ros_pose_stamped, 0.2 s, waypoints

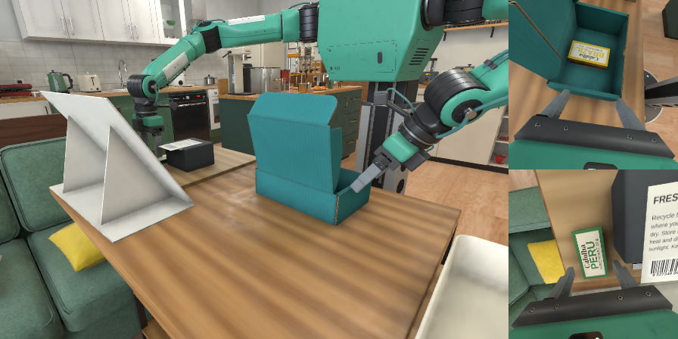R 689 -391 56, 1 -3 -100, -18 98 -3, 73. L 442 240 83, 7 -57 -82, -99 -12 0, 90. Base. Camera 957 505 303, -58 -74 -35, -78 62 -2
right_pose: {position: {x: 0.6893, y: -0.3906, z: 0.0564}, orientation: {x: -0.090, y: 0.996, z: -0.016, w: 0.004}}
right_gripper: {position: 0.0733}
left_pose: {position: {x: 0.4423, y: 0.2403, z: 0.0834}, orientation: {x: 0.716, y: -0.631, z: 0.223, w: 0.198}}
left_gripper: {position: 0.0899}
base: {forward: 0.0000, left: 0.0000, turn_left: 0.000}

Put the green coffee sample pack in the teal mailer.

right_pose: {position: {x: 0.6880, y: -0.3908, z: 0.0450}, orientation: {x: -0.090, y: 0.996, z: -0.016, w: 0.004}}
left_pose: {position: {x: 0.4410, y: 0.2399, z: 0.0839}, orientation: {x: 0.716, y: -0.632, z: 0.223, w: 0.198}}
base: {forward: -0.0001, left: 0.0000, turn_left: 0.000}
